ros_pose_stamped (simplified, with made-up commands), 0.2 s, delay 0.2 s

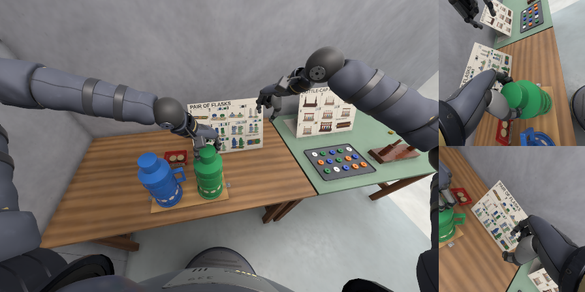R 573 -129 1156, 0 0 -100, 80 59 0, 27, tips 15 17 124, 15 76 125, 7 43 74, -10 40 66, -21 39 59. L 448 75 1068, -7 8 -99, -69 72 10, 56, tips 14 -12 124, 25 -83 125, 6 -82 125, -10 -41 58, -21 -41 53. Base. Camera 127 6 1481, 65 5 -75, 7 -100 0
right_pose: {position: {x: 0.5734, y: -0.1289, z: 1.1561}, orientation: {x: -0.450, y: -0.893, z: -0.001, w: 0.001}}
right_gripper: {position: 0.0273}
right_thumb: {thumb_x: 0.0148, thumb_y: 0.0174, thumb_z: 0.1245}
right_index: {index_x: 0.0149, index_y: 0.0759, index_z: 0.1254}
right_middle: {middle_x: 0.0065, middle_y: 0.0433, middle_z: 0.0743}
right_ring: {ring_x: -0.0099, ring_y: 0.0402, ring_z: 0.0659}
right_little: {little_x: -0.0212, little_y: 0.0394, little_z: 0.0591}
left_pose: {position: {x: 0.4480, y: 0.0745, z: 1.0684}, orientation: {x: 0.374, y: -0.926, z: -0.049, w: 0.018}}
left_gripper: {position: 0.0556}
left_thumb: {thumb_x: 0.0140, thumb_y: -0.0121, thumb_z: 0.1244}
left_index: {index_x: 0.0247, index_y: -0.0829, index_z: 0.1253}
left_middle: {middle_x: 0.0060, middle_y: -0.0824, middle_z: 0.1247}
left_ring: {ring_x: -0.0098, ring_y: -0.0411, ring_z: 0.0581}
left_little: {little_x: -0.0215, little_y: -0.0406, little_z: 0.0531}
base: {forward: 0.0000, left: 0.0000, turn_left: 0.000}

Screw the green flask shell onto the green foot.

right_pose: {position: {x: 0.5739, y: -0.1289, z: 1.1562}, orientation: {x: -0.450, y: -0.893, z: 0.000, w: 0.001}}
right_gripper: {position: 0.0275}
right_thumb: {thumb_x: 0.0146, thumb_y: 0.0169, thumb_z: 0.1245}
right_index: {index_x: 0.0149, index_y: 0.0760, index_z: 0.1254}
right_middle: {middle_x: 0.0066, middle_y: 0.0434, middle_z: 0.0744}
right_ring: {ring_x: -0.0100, ring_y: 0.0402, ring_z: 0.0657}
right_little: {little_x: -0.0217, little_y: 0.0394, little_z: 0.0585}
left_pose: {position: {x: 0.4476, y: 0.0741, z: 1.0658}, orientation: {x: 0.077, y: -0.996, z: -0.053, w: 0.004}}
left_gripper: {position: 0.0409}
left_thumb: {thumb_x: 0.0162, thumb_y: -0.0378, thumb_z: 0.1204}
left_index: {index_x: 0.0231, index_y: -0.0694, index_z: 0.1242}
left_middle: {middle_x: 0.0064, middle_y: -0.0704, middle_z: 0.1227}
left_ring: {ring_x: -0.0098, ring_y: -0.0418, ring_z: 0.0565}
left_little: {little_x: -0.0215, little_y: -0.0416, little_z: 0.0514}
